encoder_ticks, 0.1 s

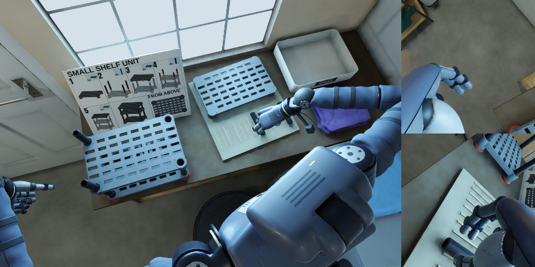R joints 52 83 -83 128 91 -37 -51, 340 -243 958, 10 -1 -99, 15 99 0, 27, tips 15 26 125, 24 68 125, 7 67 125, -10 40 66, -21 39 60. L joints 101 80 -89 86 82 -101 81, 467 530 1166, -11 -46 -88, -20 -86 47, 72, tips 15 -3 124, 24 -90 125, 6 -90 125, -10 -40 66, -21 -39 60. Torso joints 807. Base. Camera 135 170 1976, 29 -17 -94, -51 -86 0
2637,2994,1101,3503,3089,1632,1471,27,15,26,125,24,68,125,7,67,125,-10,40,66,-21,39,60,3192,2953,1040,3022,2982,903,2971,72,15,-3,124,24,-90,125,6,-90,125,-10,-40,66,-21,-39,60,807,0,0,2048

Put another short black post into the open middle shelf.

2636,2992,1100,3502,3086,1633,1473,27,15,25,125,24,68,125,7,68,125,-10,40,66,-21,39,60,3192,2954,1041,3023,2982,903,2971,72,15,-3,124,23,-90,125,6,-91,125,-10,-40,66,-21,-39,60,807,0,0,2048
